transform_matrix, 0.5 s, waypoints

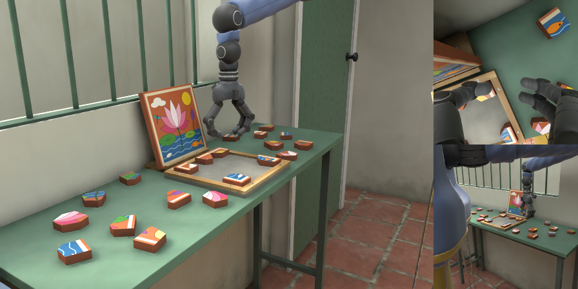R 622 -488 862, 2 1 -100, -90 -43 -2, 50, tips 0 -37 161, 15 36 162, -15 36 162. Base. Camera 753 712 1189, -7 -96 -28, -100 8 -2
matrix: 0.433 -0.901 0.016 0.622 -0.901 -0.433 0.010 -0.488 -0.001 -0.019 -1.000 0.862; gripper: 0.050; thumb: 0.000 -0.037 0.161; index: 0.015 0.036 0.162; middle: -0.015 0.036 0.162
base: 0.000 0.000 0.000

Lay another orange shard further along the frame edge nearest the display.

matrix: 0.824 -0.567 0.011 0.495 -0.567 -0.824 0.001 -0.654 0.009 -0.007 -1.000 0.849; gripper: 0.051
